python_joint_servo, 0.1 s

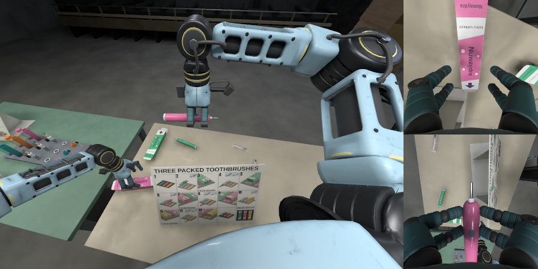R joints 114 40 -95 107 -66 95 90, 412 -122 1264, -6 0 -100, -92 38 6, 20, tips 19 -17 108, 19 19 108, -19 19 109, -19 -18 108. L joints 76 43 -108 88 89 -57 -149, 471 184 938, -4 -17 -98, 98 -22 0, 67, tips 19 42 131, 19 -42 131, -19 -41 131, -19 42 131. Torso joints 872. Base. Head -20 50. Camera 126 -26 1567, 60 -22 -77, -34 -94 0
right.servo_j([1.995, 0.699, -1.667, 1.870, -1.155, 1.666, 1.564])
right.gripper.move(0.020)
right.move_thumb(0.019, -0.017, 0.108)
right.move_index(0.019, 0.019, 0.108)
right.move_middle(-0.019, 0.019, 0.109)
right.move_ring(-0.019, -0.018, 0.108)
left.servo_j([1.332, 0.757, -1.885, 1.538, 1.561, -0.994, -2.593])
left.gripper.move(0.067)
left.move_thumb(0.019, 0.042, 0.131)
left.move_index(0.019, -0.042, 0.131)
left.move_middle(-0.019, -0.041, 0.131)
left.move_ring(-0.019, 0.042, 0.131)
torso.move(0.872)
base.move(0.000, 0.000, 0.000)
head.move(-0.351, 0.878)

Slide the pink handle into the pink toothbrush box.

right.servo_j([1.995, 0.699, -1.667, 1.869, -1.155, 1.666, 1.563])
right.gripper.move(0.005)
right.move_thumb(0.019, -0.014, 0.106)
right.move_index(0.019, 0.012, 0.105)
right.move_middle(-0.019, 0.012, 0.105)
right.move_ring(-0.019, -0.012, 0.105)
left.servo_j([1.248, 0.699, -1.891, 1.429, 1.549, -0.930, -2.642])
head.move(-0.349, 0.877)
